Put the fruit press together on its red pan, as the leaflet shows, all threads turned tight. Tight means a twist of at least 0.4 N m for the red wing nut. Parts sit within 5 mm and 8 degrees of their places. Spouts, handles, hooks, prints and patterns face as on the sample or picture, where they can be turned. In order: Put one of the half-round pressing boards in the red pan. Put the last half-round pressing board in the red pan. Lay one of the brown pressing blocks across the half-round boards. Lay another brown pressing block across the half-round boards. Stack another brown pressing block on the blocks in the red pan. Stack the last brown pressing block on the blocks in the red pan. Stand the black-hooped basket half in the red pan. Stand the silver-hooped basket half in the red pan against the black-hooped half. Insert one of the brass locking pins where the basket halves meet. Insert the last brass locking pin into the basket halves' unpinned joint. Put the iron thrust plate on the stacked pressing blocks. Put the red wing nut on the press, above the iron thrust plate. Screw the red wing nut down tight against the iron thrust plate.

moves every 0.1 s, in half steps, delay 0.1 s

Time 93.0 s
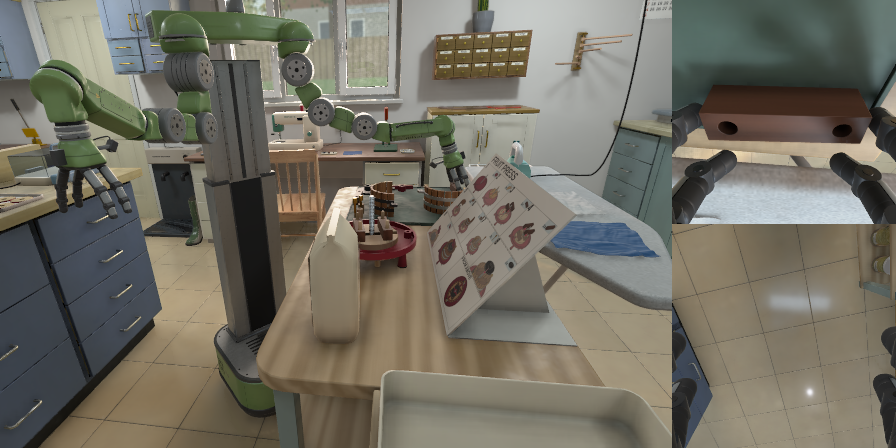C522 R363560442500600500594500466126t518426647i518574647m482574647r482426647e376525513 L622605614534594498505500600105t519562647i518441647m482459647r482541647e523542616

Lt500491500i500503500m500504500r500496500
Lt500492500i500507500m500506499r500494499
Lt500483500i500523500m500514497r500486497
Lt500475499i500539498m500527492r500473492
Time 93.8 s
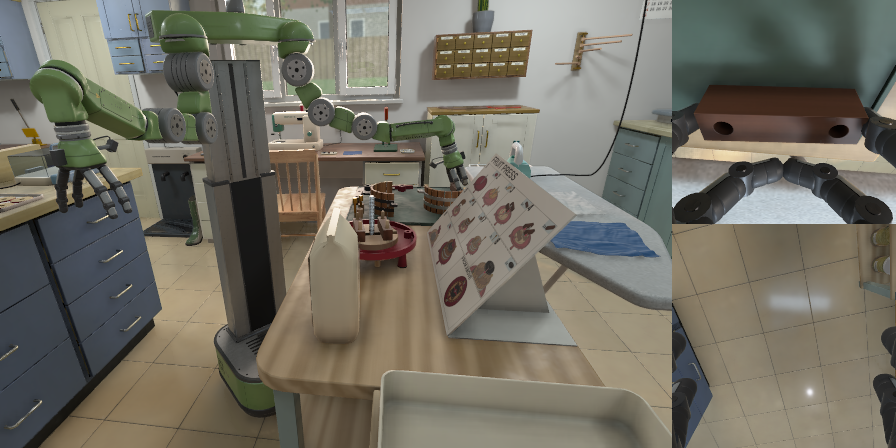C522 R363560442500600500594500466126t518426647i518574647m482574647r482426647e376525513 L622605614534594498505500600094t519553646i518443647m482494638r482506638e523543616

Lm500504499r500496499
L497496500
L497488500
L495476496
L485456483500504500500
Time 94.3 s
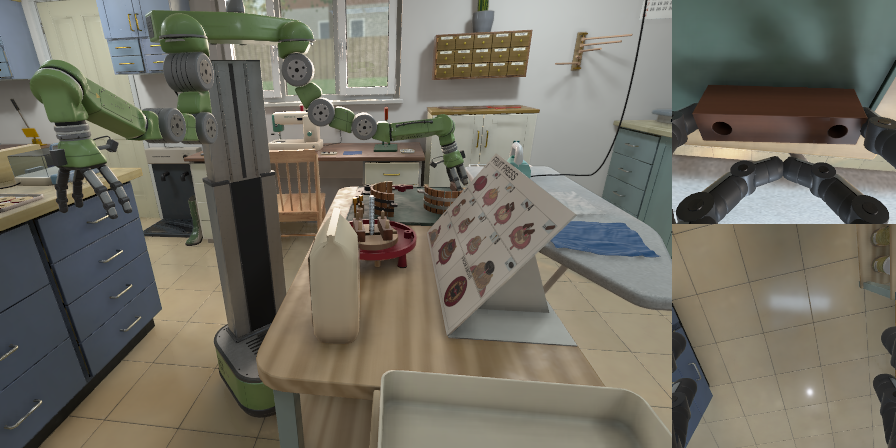C522 R363560442500600500594500466126t518426647i518574647m482574647r482426647e376525513 L622604614534594498505500600094t519552646i518442646m482494640r482506640e523542616

L472440465500508500500
L458434444500516500500
L446438427500522500500
L439446416500524500500
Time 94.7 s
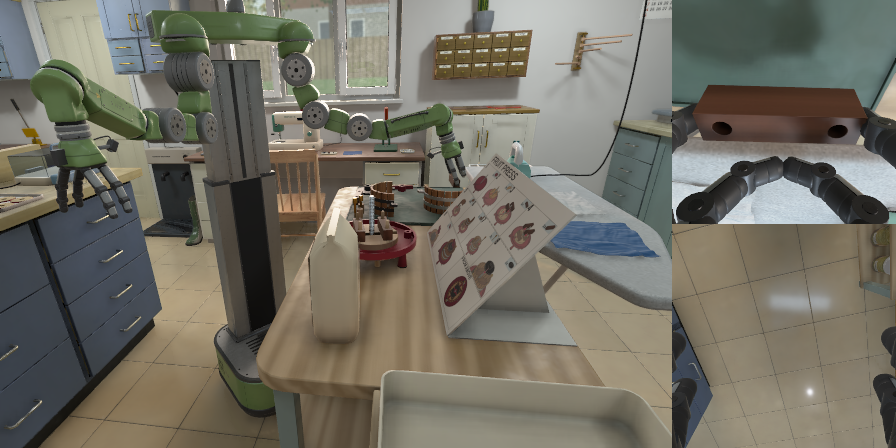C522 R363560442499600500594500466126t518426647i518574647m482574647r482426647e376525513 L616592606534594496513500599094t519552646i518442646m482494640r482506640e519543614

L435454411500526503500
L433462407500528503500
L435466408499528502500
L433468407499526502500
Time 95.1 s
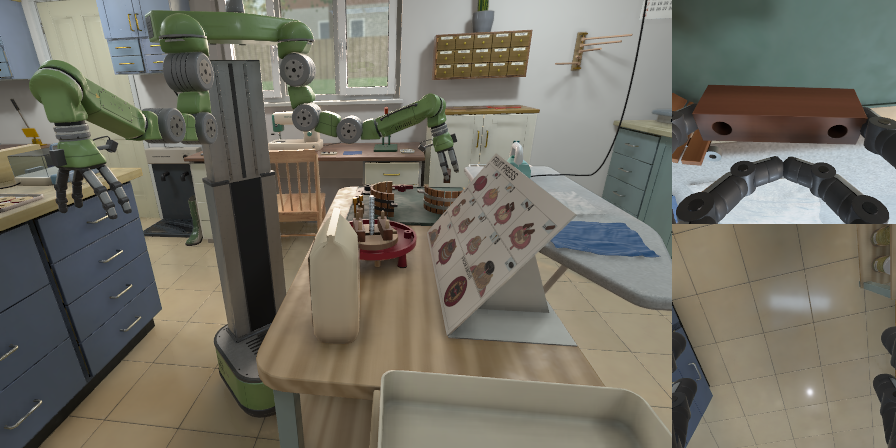C522 R363560442500600500594500466126t518426647i518574647m482574647r482426647e376525513 L603583587533594490531499595094t519552646i518442646m482494640r482506640e510544609

L432468408499526502500
L433468407499528502500
L433468407499528502500
L433468407499528502500
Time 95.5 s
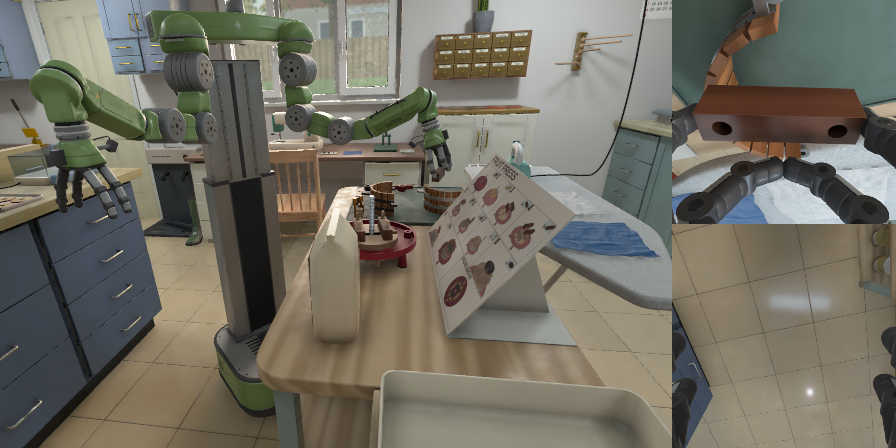C522 R363560442500600500594500466126t518426647i518574647m482574647r482426647e376525513 L589577568531594484548500588094t519552646i518442646m482494640r482506640e503545603

L433470407499528502500
L435468408499528502500
L435468408499528502500
L434468410500526503500
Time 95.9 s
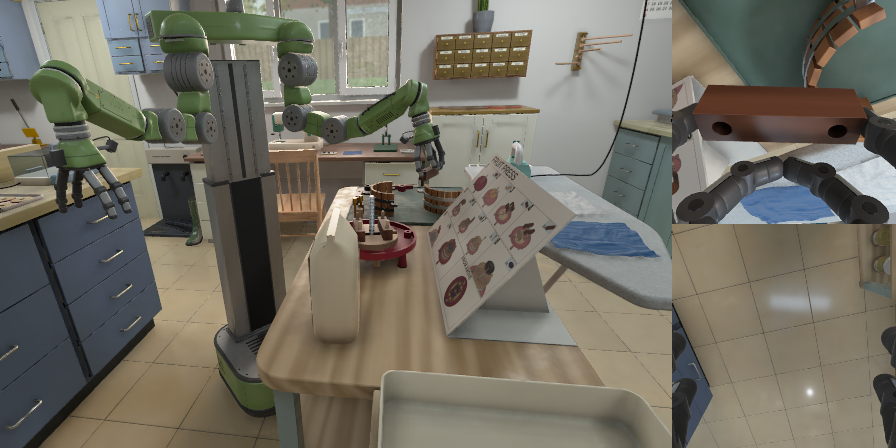C522 R363560442500600500594500466126t518426647i518574647m482574647r482426647e376525513 L574570545526594477566500575094t519552646i518442646m482494640r482506640e497542596

L434468410502526501500
L435466408500528500500
L437468409499528502500
L435468411499526502500
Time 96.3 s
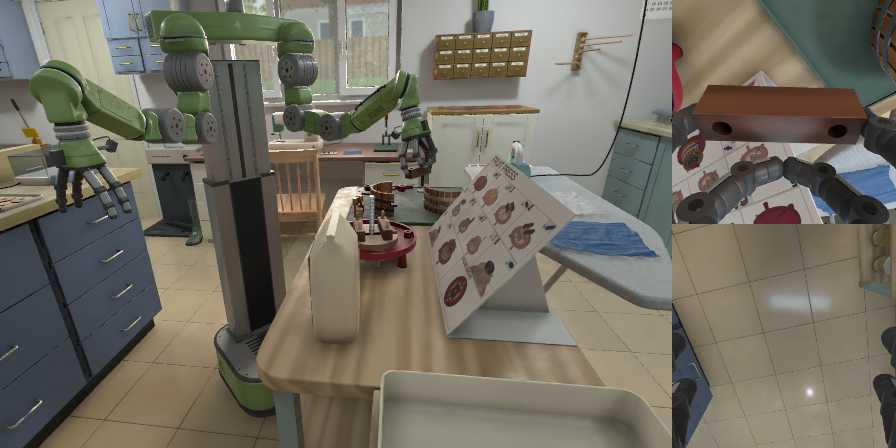C522 R363560442500600500594500466126t518426647i518574647m482574647r482426647e376525513 L562564528522594474578499563094t519552646i518442646m482494640r482506640e495539591

L437468409497526500500
L437468409497526500500
L435468411499526502500
L435468411500526500500
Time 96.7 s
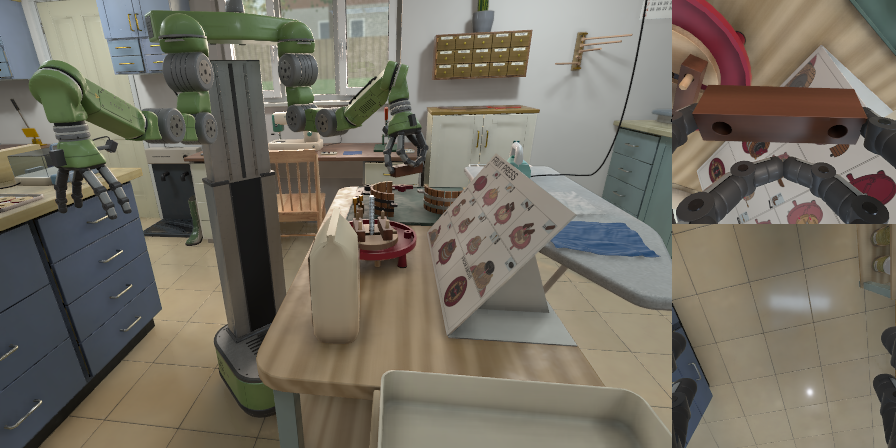C522 R363560442500600500594500466126t518426647i518574647m482574647r482426647e376525513 L549558509516594470588500548094t519552646i518442646m482494640r482506640e494534582

L435468411500528500500
L437472409499528502500
L437480409499526502500
L435498411497526500500
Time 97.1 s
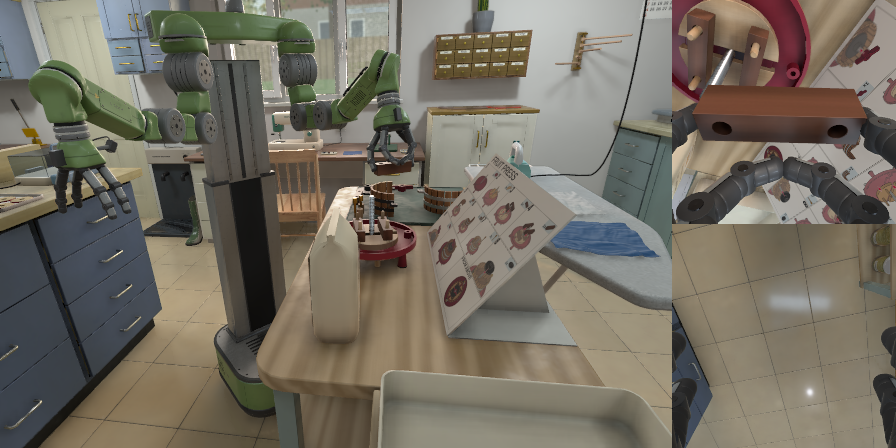C522 R362560442500600500594500466126t518426647i518574647m482574647r482426647e376525513 L535552489510594468595500530094t519552646i518442646m482494640r482506640e493527571

L438516413497526500500
L449544426497524500500
L459566442498520499500
L473578466498514499500
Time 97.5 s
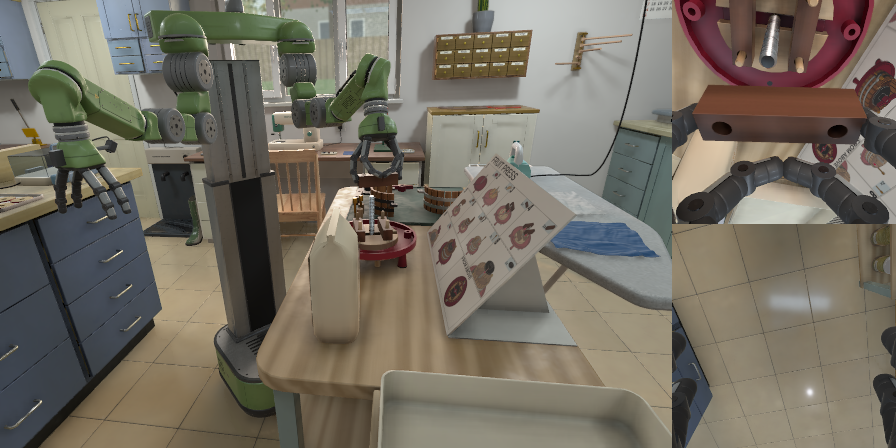C522 R362560441500600500594500466126t518426647i518574647m482574647r482426647e376525513 L523558472504594467599500513094t519552646i518442646m482494640r482506640e490523560

L485576483497508500500
L495564496497504500500
L500548500497504500500
L500528503
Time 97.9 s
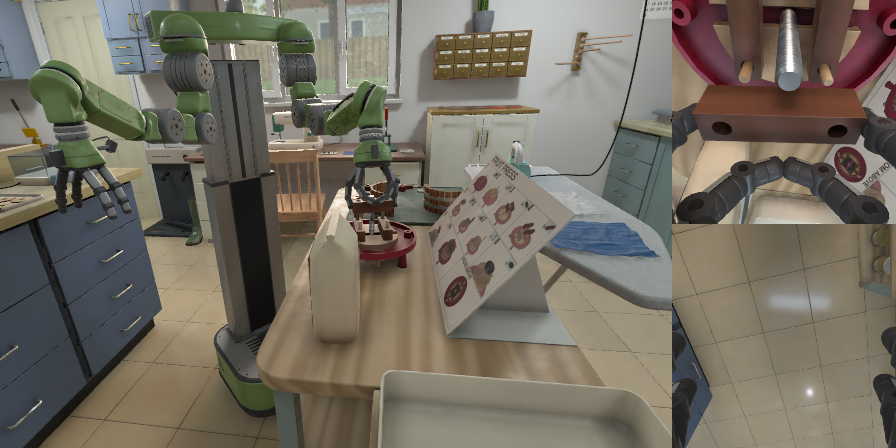C522 R363560442500600500594500466126t518426647i518574647m482574647r482426647e376525513 L520572467502594466600500507094t519552646i518442646m482494640r482506640e489529558

L500514503
L500504503
hold
hold
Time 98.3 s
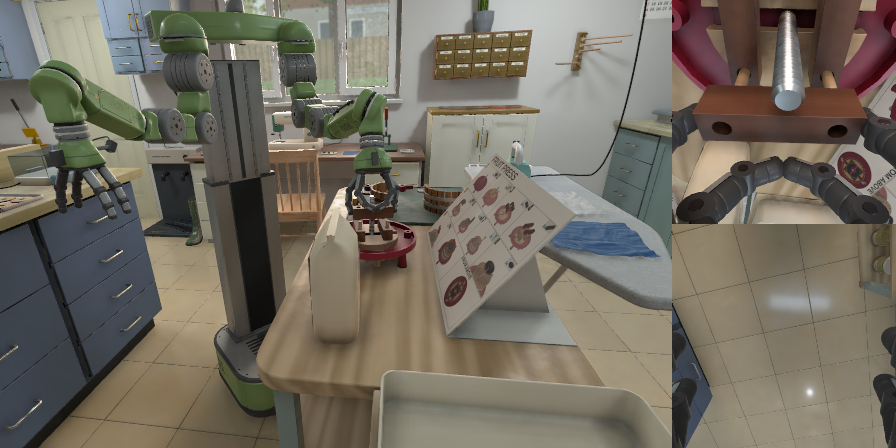C522 R362560442500600500594500466126t518426647i518574647m482574647r482426647e376525513 L520576467502594466600500506094t519552646i518442646m482494640r482506640e489531559

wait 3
L499498507
L501498508
Le503514492
Le505512491
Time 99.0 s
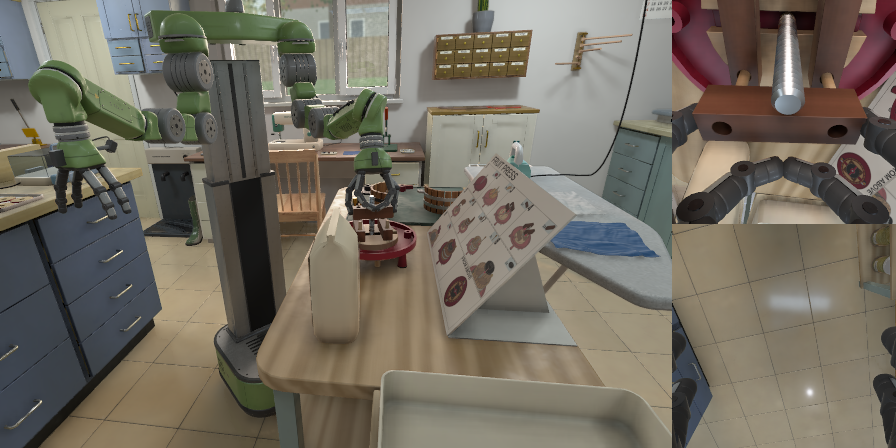C522 R362560442500600500594500466126t518426647i518574647m482574647r482426647e376525513 L520576468502594466600500506094t519552646i518442646m482494640r482506640e488532559

hold
L500498503
L503500502
L506504502
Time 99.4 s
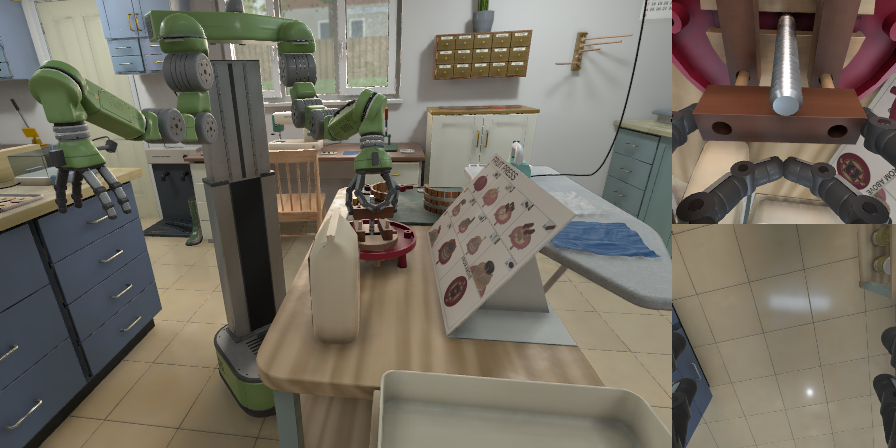C522 R362560442500600500594500466126t518426647i518574647m482574647r482426647e376525513 L520576468502594466600500506094t519552646i518442646m482494640r482506640e489533559

L505506504
L502506504
L500508503
L500508503
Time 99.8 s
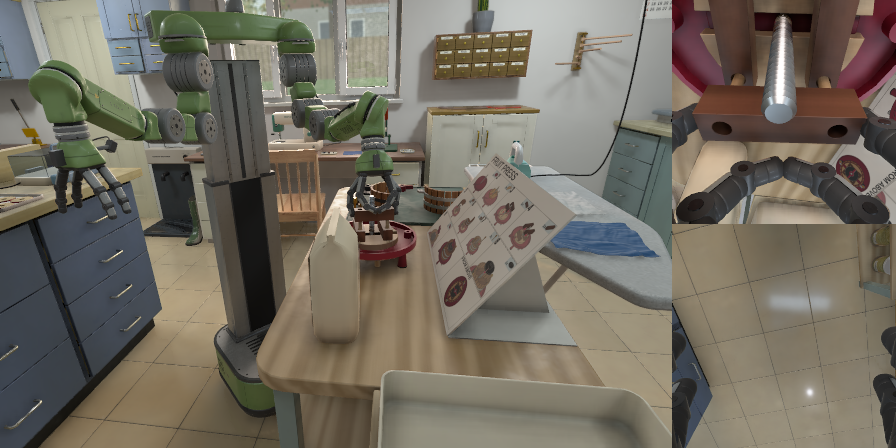C522 R362560442500600500594500466126t518426647i518574647m482574647r482426647e376525513 L521577468502594466600500506094t519552646i518442646m482494640r482506640e489533559

L500508503
L499510504
L499516504
L499520504
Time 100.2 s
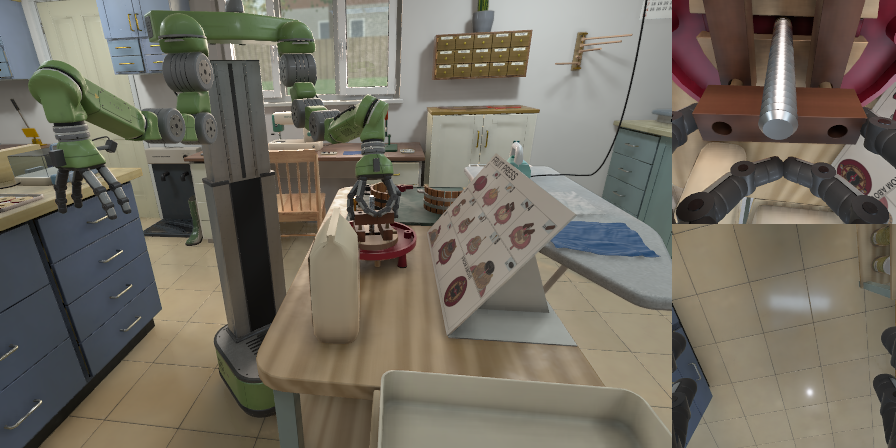C522 R362560442500600500594500466126t518426647i518574647m482574647r482426647e376525513 L521580468502594466600500506094t519552646i518442646m482494640r482506640e489534559

L500516503
L500512503
hold
hold
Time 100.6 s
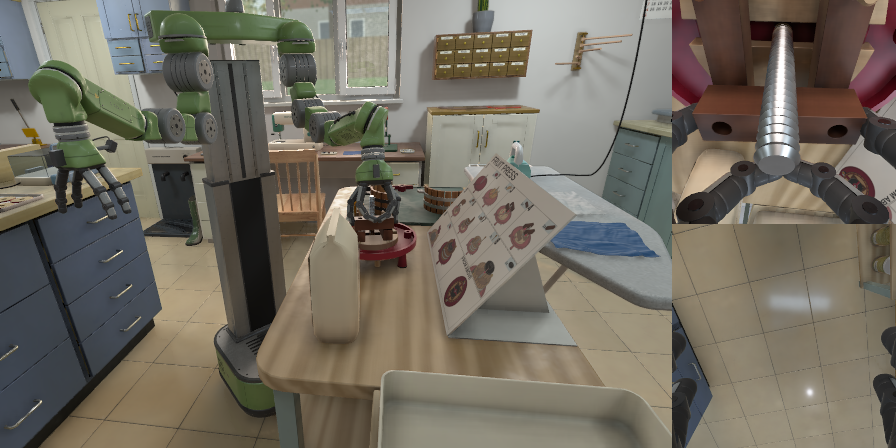C522 R362560442500600500594500466126t518426647i518574647m482574647r482426647e376525513 L521583468502594466600500506094t519552646i518442646m482494640r482506640e489536559

hold
Lt500483500i500526500m500503499r500497499
Lt500498500i500503500m500501500r500499500
Lt500501500i500499500m500499500r500501500
Lt500502500i500499501m500498500r500502500
Lt500502500i500499501m500498500r500502500
Lt500502500i500499500m500497500r500503500
Lt500506500i500494500m500485503r500515503
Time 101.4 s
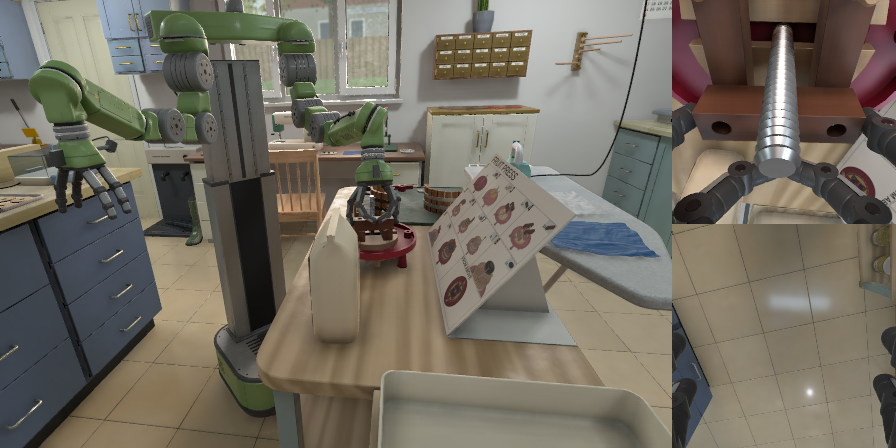C522 R362560442500600500594500466126t518426647i518574647m482574647r482426647e376525513 L521583468502594466600500506100t519555646i518439647m482491640r482508640e489536559

Lt500509500i500489500m500470506r500530506
Lt500513500i500489500m500460506r500540506
Lt500510500i500493500m500460503r500540503
Lt500505500m500472500r500528500
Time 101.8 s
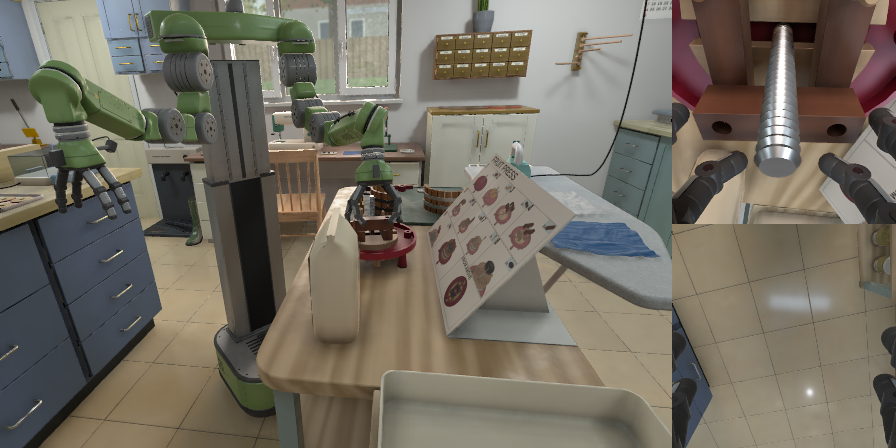C522 R362560442500600500594500466126t518426647i518574647m482574647r482426647e376525513 L521583468502594466600500506123t519567646i518427646m482459647r482540647e489536559

Lt500499500r500516499
Lt500496501
Lt500496500m500497500r500503500
Lt500496500i500502500
Lt500497500i500503500
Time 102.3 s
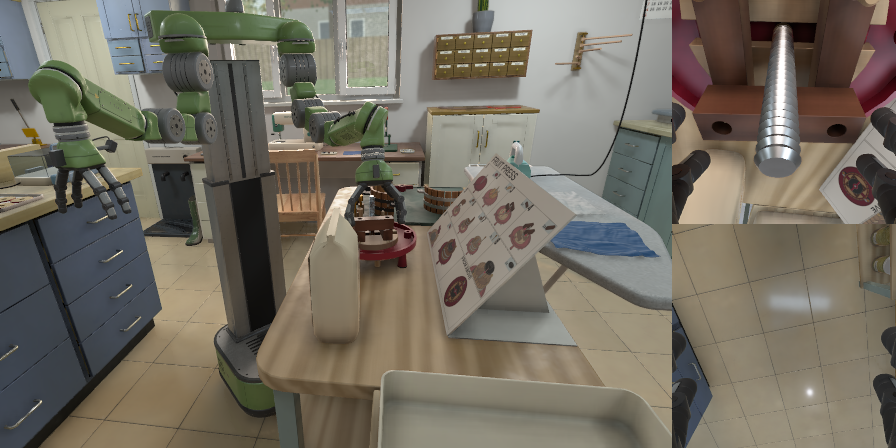C522 R362560442500600500594500466126t518426647i518574647m482574647r482426647e376525513 L521583468502594466600500506120t519564646i518428647m482437647r482563646e489536559

Li500504500
Li500504500
Li500504500
L501494506i500504500
L501486506i500504500
L501470511500498500500i500504500
L502450527502496501500e499494507
